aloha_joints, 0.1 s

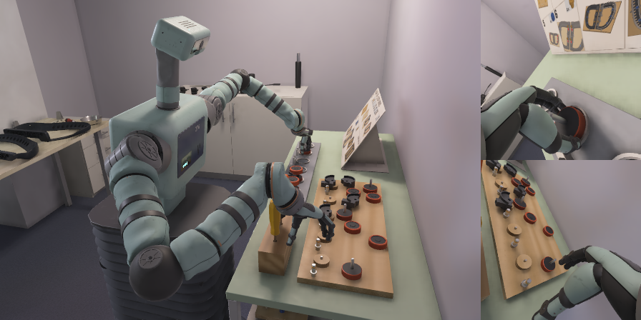R joints 50 62 -34 125 85 -89 61, 470 -171 151, 0 0 -100, 87 50 0, 80, tips 13 -8 104, 20 84 105, 5 86 105. L joints 5 103 -34 94 70 -58 119, 358 667 37, 1 -1 -100, -26 -97 0, 45, tips 12 -10 105, 20 -68 105, 5 -67 105. Torso joints 226. Base. Camera 540 -873 661, -28 87 -40, 96 29 -5
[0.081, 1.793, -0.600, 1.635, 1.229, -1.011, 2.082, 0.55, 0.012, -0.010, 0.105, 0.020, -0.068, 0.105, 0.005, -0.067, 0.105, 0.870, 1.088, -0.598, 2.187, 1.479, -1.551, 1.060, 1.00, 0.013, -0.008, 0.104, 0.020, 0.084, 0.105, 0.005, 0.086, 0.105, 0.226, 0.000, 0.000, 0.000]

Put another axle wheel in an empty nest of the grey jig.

[0.077, 1.791, -0.600, 1.638, 1.210, -0.999, 2.088, 0.58, 0.012, -0.010, 0.104, 0.020, -0.069, 0.105, 0.005, -0.069, 0.105, 0.871, 1.088, -0.599, 2.186, 1.479, -1.552, 1.060, 0.91, 0.013, 0.001, 0.106, 0.020, 0.080, 0.106, 0.005, 0.083, 0.105, 0.226, 0.000, 0.000, 0.000]
